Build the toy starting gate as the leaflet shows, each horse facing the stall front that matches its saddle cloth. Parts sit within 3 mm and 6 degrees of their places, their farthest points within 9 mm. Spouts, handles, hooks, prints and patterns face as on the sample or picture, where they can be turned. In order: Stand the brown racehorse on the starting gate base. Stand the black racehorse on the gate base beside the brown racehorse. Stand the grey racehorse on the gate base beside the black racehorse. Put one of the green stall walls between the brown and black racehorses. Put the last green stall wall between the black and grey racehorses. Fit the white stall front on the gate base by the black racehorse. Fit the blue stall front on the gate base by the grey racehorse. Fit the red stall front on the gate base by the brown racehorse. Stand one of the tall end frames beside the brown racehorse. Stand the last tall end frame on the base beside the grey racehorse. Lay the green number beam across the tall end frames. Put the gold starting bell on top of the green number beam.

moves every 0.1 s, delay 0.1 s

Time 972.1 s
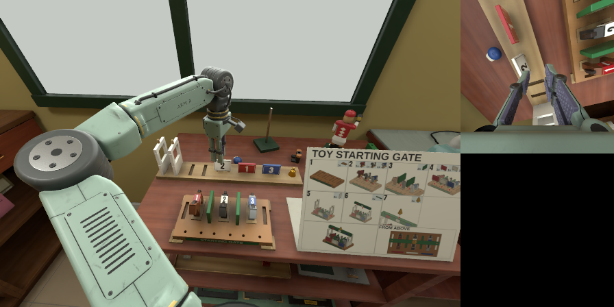C538 R494601374500600499460499408028e442550303

R494516519501483500500
R496517512501489500500
R498512506
R499504502
hold
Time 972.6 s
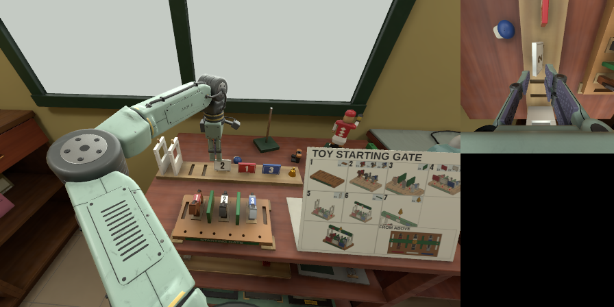C538 R490609385500600499492499400028e445553308

hold
R500506499
R499511499
R499514499
R500512499e499502500
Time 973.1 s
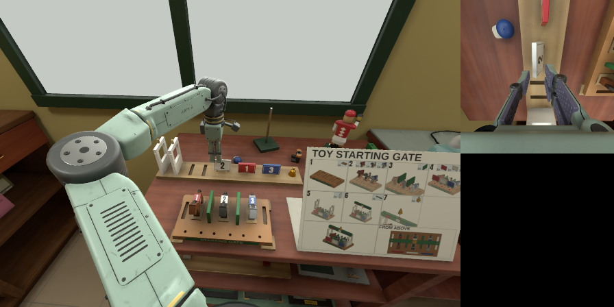C538 R490611385500600500492500400028e444554307

R501510499
R500507498
R499504497
R499502496500499500494
R500501495
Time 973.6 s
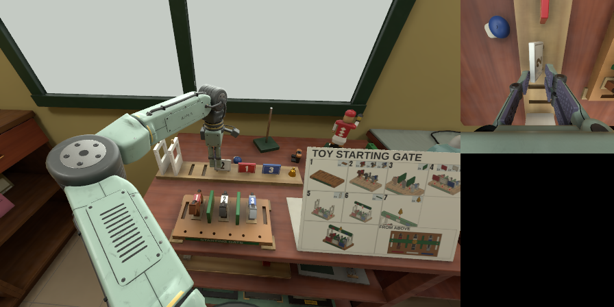C538 R490616384500600500492500400028e443556307

R500500495
hold
hold
hold
R500500500500501500478
